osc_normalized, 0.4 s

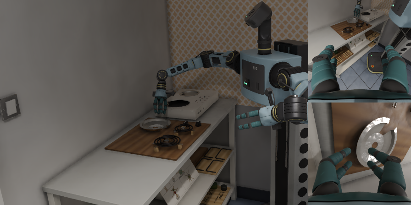R 457 -483 78, 24 35 -91, 53 74 42, 38, tips 19 -27 131, 19 27 131, -19 27 131, -19 -27 131. L 360 421 303, 5 -90 -43, -100 -5 -2, 112, tips 19 66 131, 19 -66 131, -19 -66 131, -19 66 131. Base. Camera 1022 1484 775, -25 -92 -30, -95 29 -9

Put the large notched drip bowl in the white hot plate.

[0.044, 0.039, -0.120, -0.010, -0.009, 0.014, 0.44, 0.000, 0.015, -0.001, 0.000, -0.021, 0.001, 0.000, -0.021, 0.001, 0.000, 0.017, 0.001, 0.000, 0.000, 0.000, 0.000, 0.000, 0.000, -1.00, 0.000, 0.000, 0.000, 0.000, 0.000, 0.000, 0.000, 0.000, 0.000, 0.000, 0.000, 0.000, 0.000, 0.000, 0.000]
